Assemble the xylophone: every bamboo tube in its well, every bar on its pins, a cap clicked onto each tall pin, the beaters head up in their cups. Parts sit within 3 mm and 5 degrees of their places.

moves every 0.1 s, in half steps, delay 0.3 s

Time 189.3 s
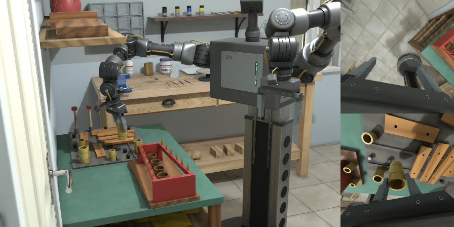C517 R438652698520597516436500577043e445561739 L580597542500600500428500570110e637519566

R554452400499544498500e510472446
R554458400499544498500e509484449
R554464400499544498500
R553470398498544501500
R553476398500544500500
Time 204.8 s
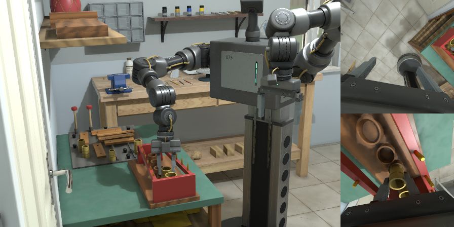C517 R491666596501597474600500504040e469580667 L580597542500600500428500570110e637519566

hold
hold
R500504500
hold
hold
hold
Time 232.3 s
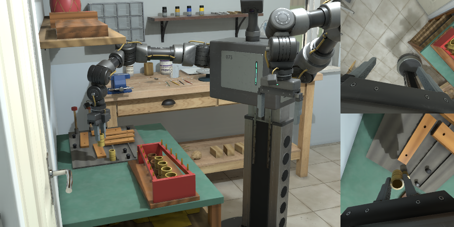C517 R418656670499600499547501588031e444567722 L580597542500600500428500570110e637519565

R608458442e517458452
R608464442e517472447
R609474440e521470441
R607484440e528466432
R606496443e530474427
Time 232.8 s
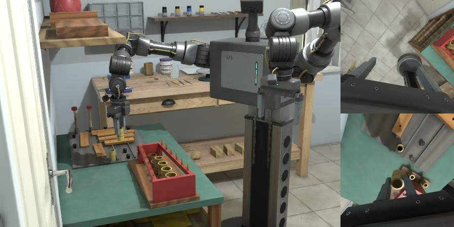C517 R443645657499600500547500588031e447556715 L580597542500600500428500570110e637519566

R605508446
R598526449
R583544455
R562558466
R539564479499500498500
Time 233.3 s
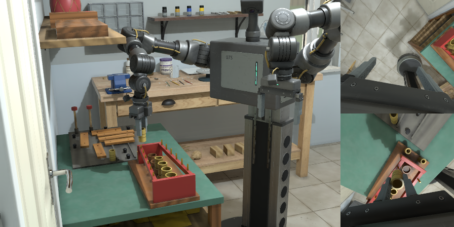C517 R468643643499600500547500589031e453550699 L580597542500600500428500570110e637519566

R520562490
R506554498
R500536500
R498518501
R500506500
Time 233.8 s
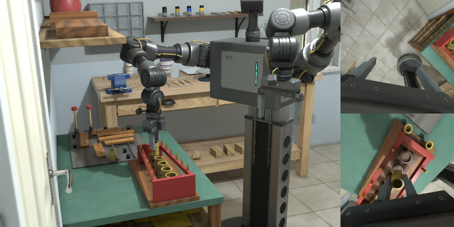C517 R479657636500600500547500588031e456560687 L580597542500600500428500570110e637519566

hold
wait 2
R500502500
R501508502500498500500
R501514502
R499520503
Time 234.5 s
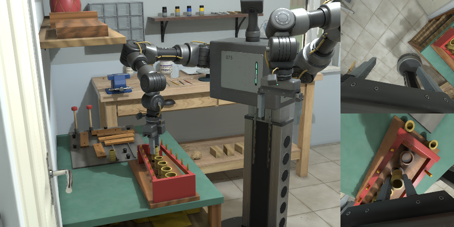C517 R479660637500600500547500589031e456563686 L580597542500600500428500570110e637519566

R498522501e502508495
R500522500
R500520500
R500518500
R500512500
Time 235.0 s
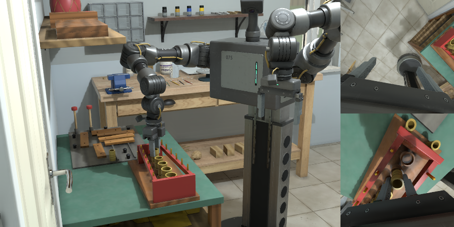C517 R479664637500600500546500589031e456566686 L580597542500600500428500570110e637519566

hold
hold
R500502500500500500511
hold
hold
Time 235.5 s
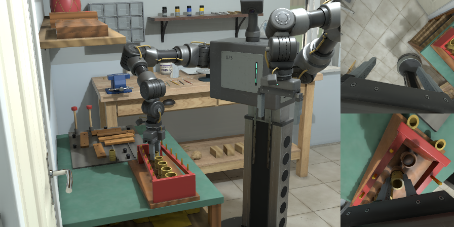C517 R479667637500600500546500589031e456567685 L580597542500600500428500570110e637519566

hold
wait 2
R501482502
R501462502
R498444501
R493438505500502500511
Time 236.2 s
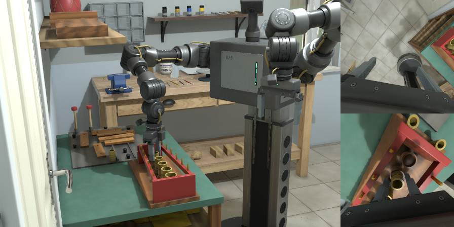C517 R479667637500600500546500589042e456567685 L580597542500600500428500570110e637519566

R478438515500504500500
R460444529500506500500
R436458544500510500500
R417472556500512500500e472476574
R406488565500514500500
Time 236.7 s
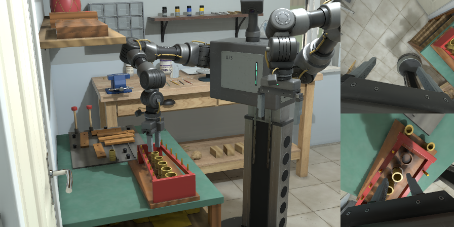C517 R478656638500600500547500588053e456560689 L580597542500600500428500570110e637519566

R401500569500514500500
R401514569503516501500
R400524567501516502500
R400534567501516502500
R402540567500514500500e485524558
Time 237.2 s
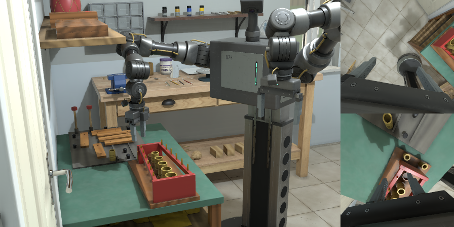C517 R461649649500600499554501584053e449556706 L580597542500600500428500570110e637519565

R409542564500514500500e490524543
R422544556500512500500
R441542542501510502500
R461540525
R481532512
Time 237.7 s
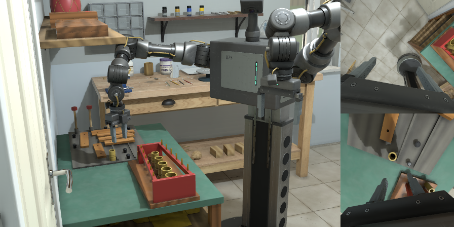C517 R436657666500600500565500576053e445561721 L580597542500600500428500570110e637519566

R493524505
R500512500
hold
hold
hold
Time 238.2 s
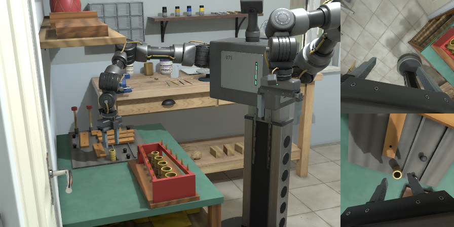C517 R428666673500600500568500573053e444567723 L580597542500600500428500570110e637519566

R500508500498500501500
R500518500
R500534500497500499500
R499544498
R500548500
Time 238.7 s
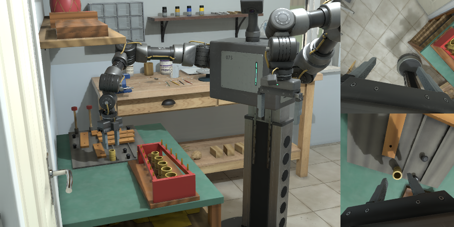C517 R428667672499600500568501573053e444567723 L580597542500600500428500570110e637519566

R500542500
R500526500
hold
hold
R502500499500500500468
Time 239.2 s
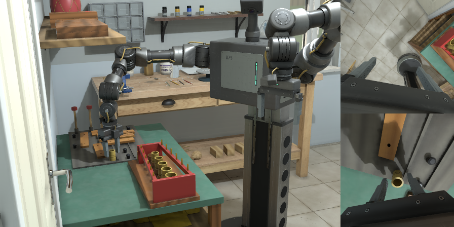C517 R428676672500600499568501573053e444573722 L580597542500600500428500570110e637519566

hold
hold
hold
hold
hold
hold
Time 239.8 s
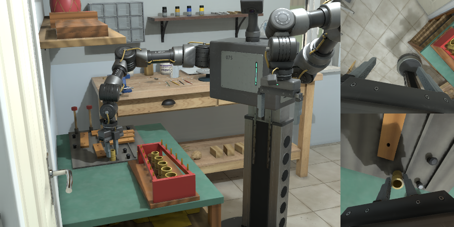C517 R428678672500600499568501573028e444574722 L580597542500600500428500570110e637519566

hold
R502480499
R506458498
R520432492e501454508
R539422484e503446503
R560412473
R577410466
R586412462
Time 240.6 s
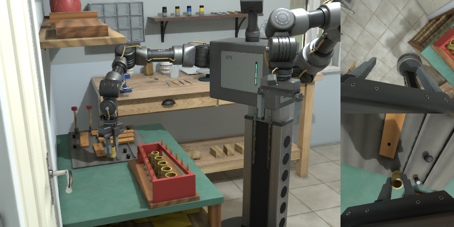C517 R428673672500600499568501573028e444570723 L580597542500600500428500570110e637519566

R591418458
R593432457e515456459
R593448457e519458451
R595468456e519472442
R593488457
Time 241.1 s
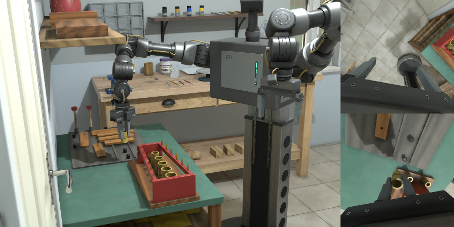C517 R444653665499600499568501573028e446558721 L580597542500600500428500570110e637519565

R585512460
R571532466
R553548476
R534558484
R517560493
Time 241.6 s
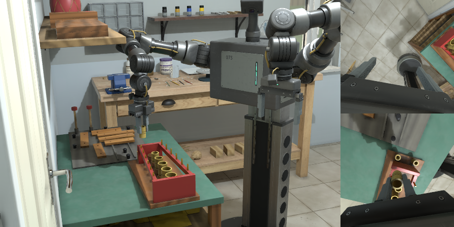C517 R467645654499600499568501573028e450553708 L580597542500600500428500570110e637519566

R506556498
R500538500
R498520501
hold
hold
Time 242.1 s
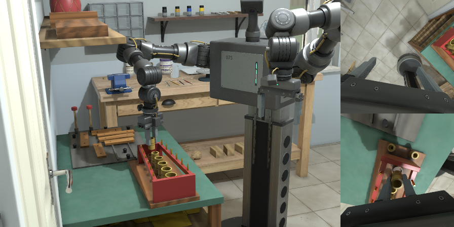C517 R475656650500600499568501573028e450562699 L580597542500600500428500570110e637519566

hold
hold
R500504500502498499500
R503508501
R503516501
R502520499e504504490
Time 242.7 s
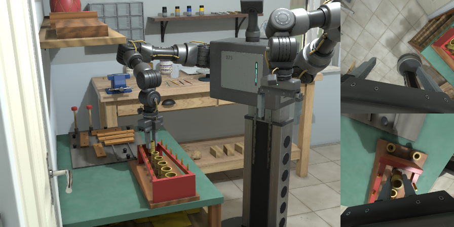C517 R475660650500600499568501573028e450563699 L580597542500600500428500570110e637519566

R500524500501500502500e502510490
R500524500e502514490
R501524502
R500522500
R500514500
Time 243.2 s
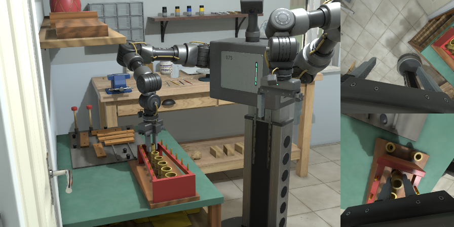C517 R475664650500600500567500574028e451565697 L580597542500600500428500570110e637519566

hold
hold
R500502500500500500511
hold
hold
hold
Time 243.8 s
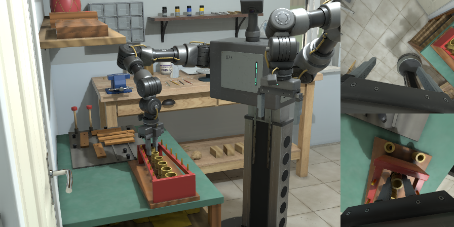C517 R475667650499600500567500574028e451568697 L580597542500600500428500570110e637519566

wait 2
R500480500
R501460502
R499438503
R497432508500498500512
R486434523500492500500
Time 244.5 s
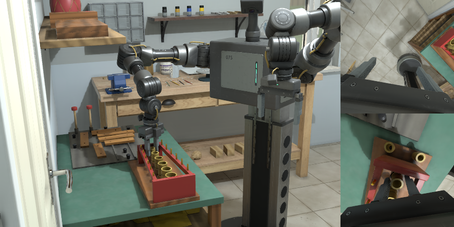C517 R475667650500600500567500574039e451568697 L580597542500600500428500570110e637519566

R473444546502484499500
R456460572502474499500e481466584
R445476592500468500500e480474604
R436494607500464500500
R435506609500462500500
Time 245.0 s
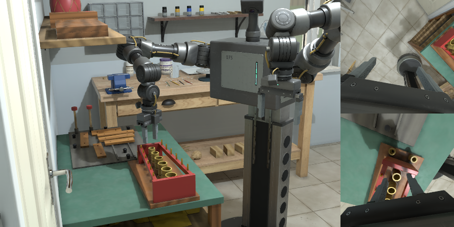C517 R473652654499600500564500577051e449558704 L580597542500600500428500570110e637519566

R433516610500460500500
R435522609500460500500
R435526609502460499500
R433528610500460500500e510524617
R433528610500460500500
